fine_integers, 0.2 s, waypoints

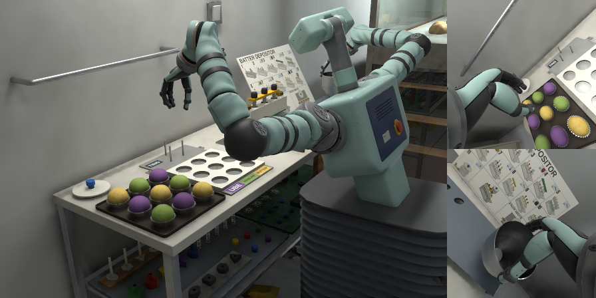R 427 -594 151, 0 0 -100, 99 13 0, 81, tips 14 -18 99, 18 94 101, 3 93 104. L 417 415 272, -1 1 -100, -100 -8 1, 34, tips 13 -16 104, 20 -63 105, 5 -63 105. Base. Camera -374 1251 592, 57 -74 -37, -80 -60 -4
42729,-59404,15071,20668,23649,-49,8060,1388,-1758,9943,1813,9413,10105,322,9329,10356,41738,41485,27244,-23105,21253,172,3418,1282,-1583,10445,1980,-6256,10546,550,-6266,10504,0,0,0

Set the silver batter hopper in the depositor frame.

42786,-59012,17400,20674,23642,-42,8060,1266,-358,10328,1770,8247,10486,337,8571,10513,41704,41521,27245,-23114,21262,146,3448,1299,-1592,10447,1983,-6250,10548,547,-6272,10500,-3,7,-1
